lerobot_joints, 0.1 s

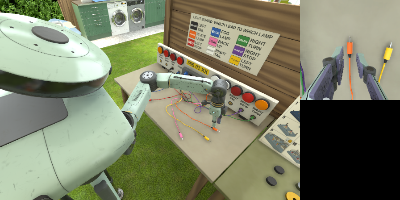R joints -40 98 82 101 -97 -85 14, 749 -138 890, 13 -16 -98, -97 -24 -9, 24. Torso joints 612. Base. Camera 136 -345 1559, 43 60 -68, 81 -59 -1
{"j1.pos": -40.0, "j2.pos": 97.7, "j3.pos": 81.7, "j4.pos": 101.3, "j5.pos": -97.0, "j6.pos": -84.8, "j7.pos": 14.1, "grip.pos": 20, "t1.pos": 611.6, "forward.pos": 0.0, "left.pos": 0.0, "turn_left.pos": 0.0}

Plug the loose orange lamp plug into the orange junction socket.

{"j1.pos": -40.1, "j2.pos": 95.6, "j3.pos": 83.5, "j4.pos": 101.9, "j5.pos": -94.6, "j6.pos": -83.4, "j7.pos": 14.0, "grip.pos": 20, "t1.pos": 611.5, "forward.pos": 0.1, "left.pos": 0.0, "turn_left.pos": 0.0}
